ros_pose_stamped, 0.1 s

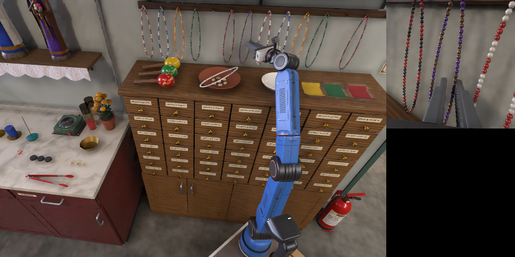R 816 -327 1536, 98 -20 -6, -20 -98 3, 15. Camera 54 654 2055, 57 -45 -69, -62 -79 0
pose: {position: {x: 0.8162, y: -0.3274, z: 1.5364}, orientation: {x: 0.725, y: -0.062, z: 0.682, w: 0.077}}
gripper: {position: 0.0152}

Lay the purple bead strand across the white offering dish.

pose: {position: {x: 0.8124, y: -0.3244, z: 1.5468}, orientation: {x: 0.724, y: -0.062, z: 0.682, w: 0.077}}
gripper: {position: 0.0000}
